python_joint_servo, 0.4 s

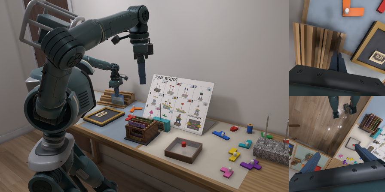R joints 153 35 -119 95 -41 99 -130, 377 -177 451, 0 0 -100, 0 100 0, 110. L joints 64 113 -89 93 -81 67 -54, 209 644 90, 0 0 -100, -53 -85 0, 2. Torso joints 394. Base. Camera 354 -1004 682, 3 94 -35, 100 -6 -6
right.servo_j([2.663, 0.619, -2.082, 1.664, -0.723, 1.727, -2.262])
right.gripper.move(0.110)
left.servo_j([1.123, 1.967, -1.555, 1.620, -1.411, 1.164, -0.934])
left.gripper.move(0.002)
torso.move(0.394)
base.move(0.000, 0.000, 0.000)

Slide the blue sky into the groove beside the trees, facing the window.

right.servo_j([2.662, 0.620, -2.082, 1.666, -0.724, 1.725, -2.261])
left.servo_j([1.158, 1.994, -1.500, 1.634, -1.418, 1.254, -0.935])
left.gripper.move(0.000)
torso.move(0.395)
